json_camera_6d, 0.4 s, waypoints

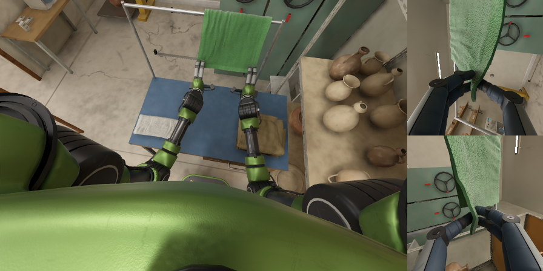R 231 -322 741, 15 -99 2, -5 -3 -100, 0, tips 0 -8 142, 12 6 144, -12 8 145. L -12 -358 755, 15 -99 2, 5 3 100, 0, tips 0 6 141, 12 -8 144, -12 -7 144. Base. Camera 1720, 0 -35 -94
{"right": {"position": [0.231, -0.322, 0.741], "rotation": [-0.987, -0.148, 0.055, -0.051, -0.029, -0.998], "gripper": 0.000, "thumb": [0.000, -0.008, 0.142], "index": [0.012, 0.006, 0.144], "middle": [-0.012, 0.008, 0.145]}, "left": {"position": [-0.012, -0.358, 0.755], "rotation": [0.988, 0.146, -0.056, 0.052, 0.030, 0.998], "gripper": 0.000, "thumb": [0.000, 0.006, 0.141], "index": [0.012, -0.008, 0.144], "middle": [-0.012, -0.007, 0.144]}, "base": [0.000, 0.000, 0.000]}

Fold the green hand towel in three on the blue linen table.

{"right": {"position": [0.206, -0.279, 0.707], "rotation": [-0.987, -0.147, 0.058, -0.045, -0.092, -0.995], "gripper": 0.000, "thumb": [0.000, 0.009, 0.133], "index": [0.012, -0.006, 0.138], "middle": [-0.012, -0.006, 0.138]}, "left": {"position": [-0.037, -0.315, 0.721], "rotation": [0.988, 0.146, -0.056, 0.043, 0.093, 0.995], "gripper": 0.000, "thumb": [0.000, -0.009, 0.133], "index": [0.012, 0.007, 0.137], "middle": [-0.012, 0.006, 0.138]}, "base": [0.000, 0.000, 0.000]}
